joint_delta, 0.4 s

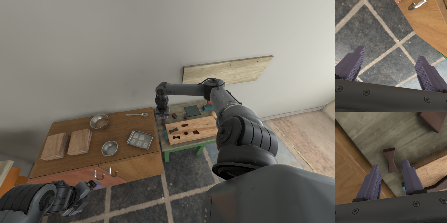R joints 17 70 -31 83 -74 -17 -12, 376 -549 60, 0 0 -100, -98 -18 0, 40. L joints 91 10 -107 79 -70 3 -39, 520 18 177, 3 -6 -100, -32 -95 4, 94. Torso joints 482. Base. Head -72 53. Camera 183 -71 828, 19 -58 -80, -95 -31 0

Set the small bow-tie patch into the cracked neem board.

R496471483462537482472500 B500500500 E500500
